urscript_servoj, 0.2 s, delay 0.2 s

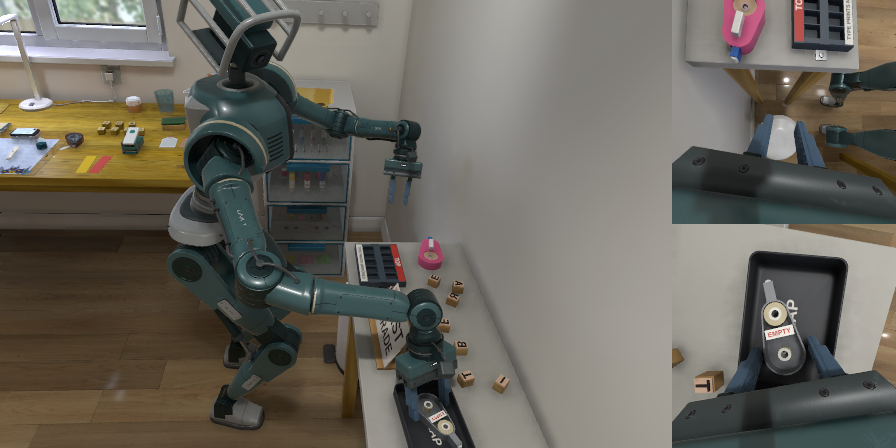R joints 54 63 -57 70 -123 75 63, 520 -560 22, 18 -30 -94, -84 -55 1, 63. L joints 50 35 -48 97 -101 89 134, 470 109 71, -3 -45 -89, -100 7 0, 30. Torso joints 339. Base. Camera 347 -1133 832, -4 82 -57, 100 8 5
servoj([0.9392, 1.0944, -0.9980, 1.2230, -2.1521, 1.3139, 1.1069]) # right
rq_move(109) # right
servoj([0.8776, 0.6144, -0.8432, 1.6900, -1.7600, 1.5537, 2.3358]) # left
rq_move(184) # left
set_torso([0.339])
set_base([0.000, 0.000, 0.0000])

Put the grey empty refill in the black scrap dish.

servoj([0.9595, 1.1099, -0.9893, 1.2469, -2.1461, 1.3476, 1.1038]) # right
set_base([0.000, 0.000, -0.0002])
